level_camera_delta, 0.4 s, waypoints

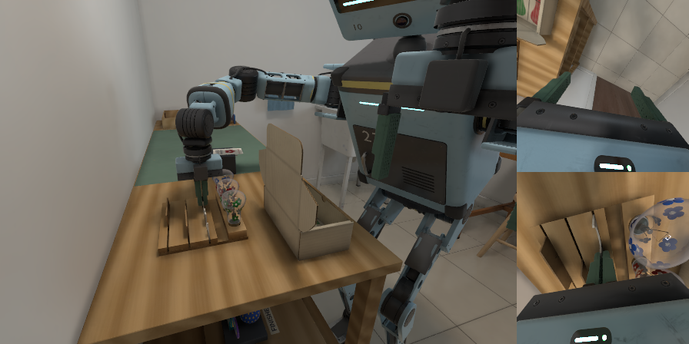R -152 326 598, 0 100 0, 95 0 30, 3. L 176 107 222, 0 100 0, 55 0 -84, 110. Base. Camera 375, 0 38 93, 100 0 0

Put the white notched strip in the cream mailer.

R500485500500500500502
